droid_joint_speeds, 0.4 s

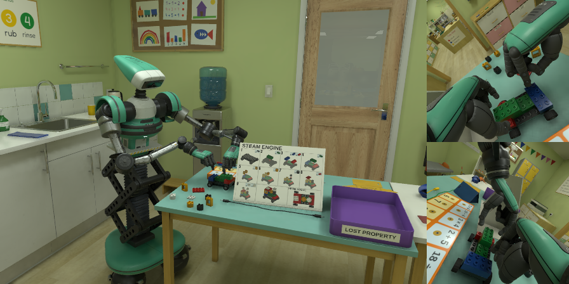R joints 41 9 -65 104 -14 -70 64, 497 135 101, 36 23 -91, 90 16 40, 0, tips 21 44 80, 17 46 124, 6 44 74, -10 40 66, -22 39 60. L joints 56 33 -35 73 81 -84 -53, 570 172 99, -8 -2 -100, -25 97 0, 32, tips 15 -14 125, 15 -79 125, 6 -43 75, -10 -41 66, -21 -39 59. Torso joints 220. Base. Camera 1620 -1143 655, -64 73 -23, 75 66 1

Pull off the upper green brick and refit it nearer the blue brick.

[-0.03, -0.06, -0.12, -0.20, -0.27, 0.18, 0.10, 1.00, 0.000, 0.000, 0.000, 0.000, 0.000, 0.000, 0.000, 0.000, 0.000, 0.000, 0.000, 0.000, 0.000, 0.000, 0.000, 0.00, 0.00, 0.00, -0.01, 0.00, 0.00, 0.00, 0.67, 0.000, 0.000, 0.000, 0.000, 0.000, 0.000, 0.000, 0.000, 0.000, 0.000, 0.000, 0.000, 0.000, 0.000, 0.000, 0.000, 0.000, 0.000, 0.000]
